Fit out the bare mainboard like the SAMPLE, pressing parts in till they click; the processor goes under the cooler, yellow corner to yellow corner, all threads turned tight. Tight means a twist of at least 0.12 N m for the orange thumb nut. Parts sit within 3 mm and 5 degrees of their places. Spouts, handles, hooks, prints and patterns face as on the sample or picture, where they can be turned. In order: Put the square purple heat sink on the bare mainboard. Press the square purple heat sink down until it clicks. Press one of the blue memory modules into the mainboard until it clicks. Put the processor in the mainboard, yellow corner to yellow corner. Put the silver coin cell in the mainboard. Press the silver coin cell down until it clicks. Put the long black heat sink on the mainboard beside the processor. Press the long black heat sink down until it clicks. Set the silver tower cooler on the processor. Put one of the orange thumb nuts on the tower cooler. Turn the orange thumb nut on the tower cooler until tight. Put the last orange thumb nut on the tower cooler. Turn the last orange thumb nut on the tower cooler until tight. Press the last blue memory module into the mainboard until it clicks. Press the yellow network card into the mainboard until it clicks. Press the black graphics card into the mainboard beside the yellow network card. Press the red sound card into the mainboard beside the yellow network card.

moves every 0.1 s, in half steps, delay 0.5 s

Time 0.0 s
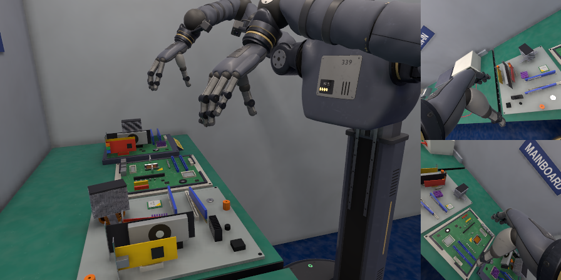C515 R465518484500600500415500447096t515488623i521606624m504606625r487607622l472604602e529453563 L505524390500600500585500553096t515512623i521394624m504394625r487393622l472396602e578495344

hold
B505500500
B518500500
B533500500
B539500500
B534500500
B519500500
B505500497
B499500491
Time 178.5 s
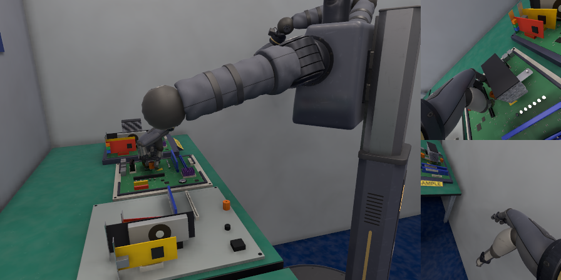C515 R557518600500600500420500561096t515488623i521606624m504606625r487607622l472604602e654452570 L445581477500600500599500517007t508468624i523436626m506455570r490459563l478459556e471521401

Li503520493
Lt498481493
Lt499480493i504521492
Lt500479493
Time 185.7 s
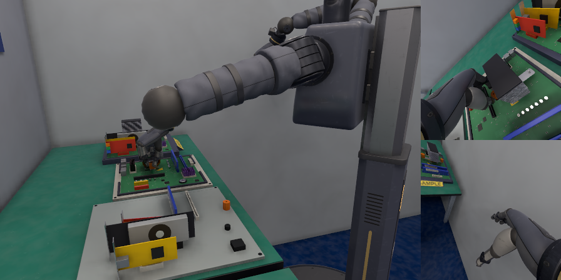C515 R557518600500600500420500561096t515488623i521606624m504606625r487607622l472604602e654452570 L445581476500600500598500518000t509462625i524441626m506455570r490459563l478459556e471521400

L500500496t509507500i490494500
Lt511505500i489496500
Lt499499500i501501500
Lt502501500i498500500m500501503r500500502l500501501
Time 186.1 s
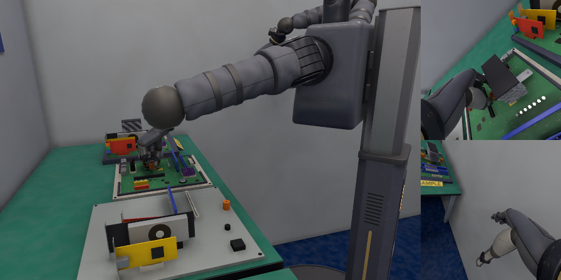C515 R557518601500600500420500561096t515488623i521606624m504606625r487607622l472604602e654452570 L445581477500600500599500517000t503463624i528441626m506455570r490459563l478459556e471521401

Lt503502500i497500500m500501504l500502503
Lm500501504r500500502
L500500500t503502500i498498499l501501502
L498502500t501501500r500501501
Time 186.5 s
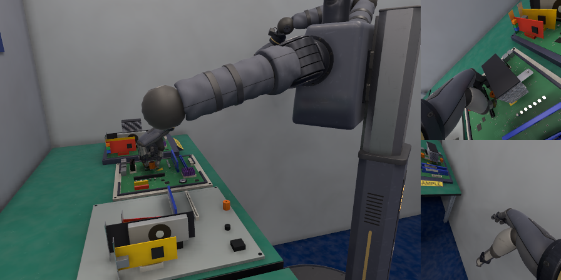C515 R558518600500600500420500561096t515488623i521606624m504606625r487607622l472604602e654452570 L445581477500600500599500517010t512470624i518435626m506455570r490459563l478459556e471521401

Li499499500r500501501
hold
hold
hold
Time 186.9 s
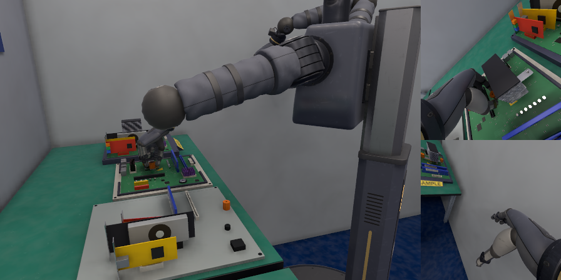C515 R557518600500600500420500561096t515488623i521606624m504606625r487607622l472604602e654452570 L445581477500600500599500517010t514471624i516435626m506457574r490459565l478461559e471521401

Lt500499500i500502500
Lt500495500i500505500
Li500505500
Lt500496500i501506500
Lt500501500i501506500
L500500500t500497499i500505499
Lt501489497i501510496m500500497r500499498l500499498
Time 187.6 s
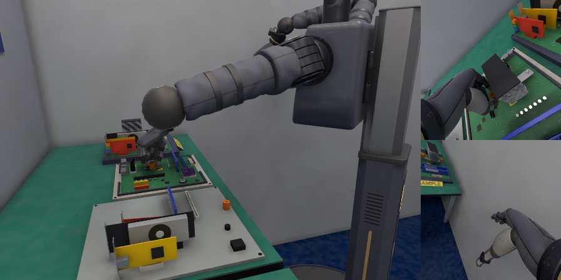C515 R557518600500600500420500561096t515488623i521606624m504606625r487607622l472604602e654452570 L445581477500600500599500517011t515472624i515434626m506457574r490460566l479461559e471521401

Lt502483495i503515494r500500497l501500497
Lt502482494i503516493m500500497r500500497l501500497
Lm500500497r500500497l501500497
Li502517494m500500497r500500497
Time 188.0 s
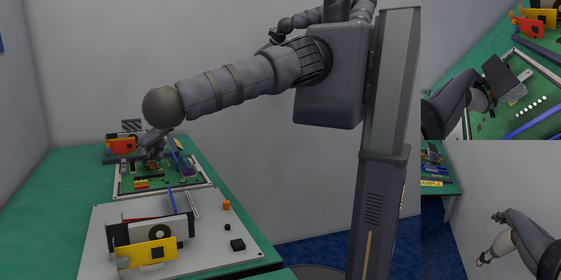C515 R557518600500600500420500561096t515488623i521606624m504606625r487607622l472604602e654452570 L445581477500600500599500517006t515469625i516439626m506457574r490460566l479461559e471521401

Lm500500497r500500497l500500498
Lm500500497r500500497l500500498
hold
Lm500500497r500499497l500499498
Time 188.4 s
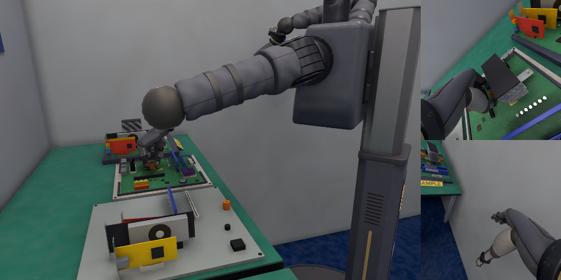C515 R557518600500600500420500561096t515488623i521606624m504606625r487607622l472604602e654452570 L445581477500600500599500517004t515467624i516440625m506456571r490460563l479461556e471521401

hold
Lm500500497
hold
Lm500499498r500499499l500499499
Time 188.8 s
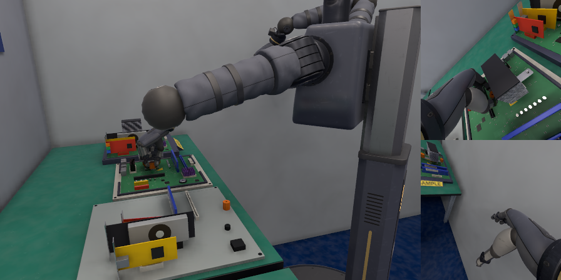C515 R557518600500600500420500561096t515488623i521606624m504606625r487607622l472604602e654452570 L445581477500600500599500517004t515467624i516440626m507456567r490460559l479461553e471521401

hold
hold
Lr499498499l500499500
hold
hold
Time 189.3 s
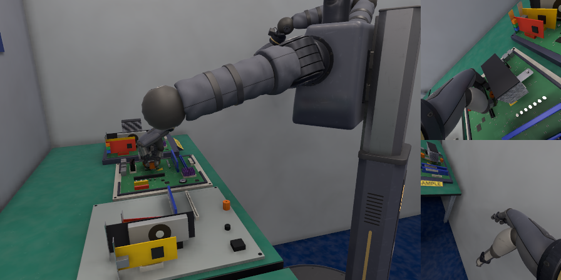C515 R557518600500600500420500561096t515488623i521606624m504606625r487607622l472604602e654452570 L445581477500600500599500517004t515467624i516440626m507456563r490459557l478459551e471521401

Lt501486496i502513496m500500501r500501501
Lt500501499i500499499m500500502r500501502l500501501
Lt500505500i500495500m500500503r500501502l500501502
Lr500500502l501501502
Lt501503500m500500502r500500502l501500502
hold
Lt501500500m500500502r500501502l500500501
Lt501494499i500506499l500501501
Lt501486497i502514497
